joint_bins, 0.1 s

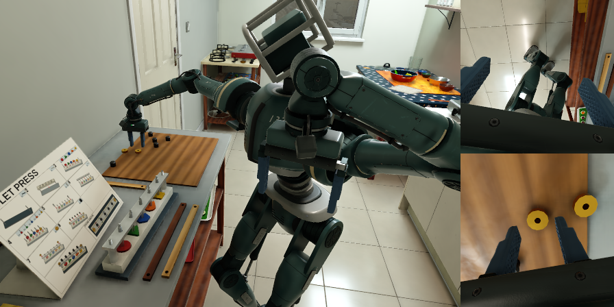R joints 55 93 -81 61 -74 68 -84, 273 -716 57, 1 0 -100, 76 -66 0, 44. L joints 157 66 -120 104 -57 115 -111, 336 351 424, 0 0 -100, 50 -86 0, 110. Torso joints 394. Base. Camera 691 660 740, -51 -73 -47, -83 56 3

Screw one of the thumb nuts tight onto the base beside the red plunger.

125 125 125 126 131 123 127 102 128 128 128 128 128 128 128 255 128 128 128 128
